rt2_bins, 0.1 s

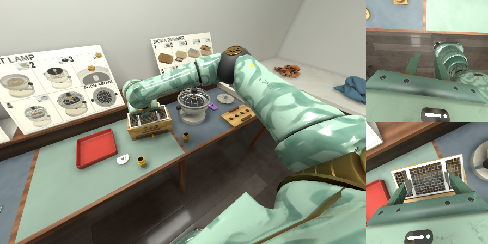R 636 -130 122, 53 -16 -83, -22 -97 4, 97. L 385 365 260, 0 2 -100, -20 -98 -2, 38. Base. Head -32 45. Camera 165 -42 504, 61 -37 -70, -52 -85 0

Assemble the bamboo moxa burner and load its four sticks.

0 128 127 124 131 128 128 52 128 128 128 128 128 128 168 128 128 128 128 128
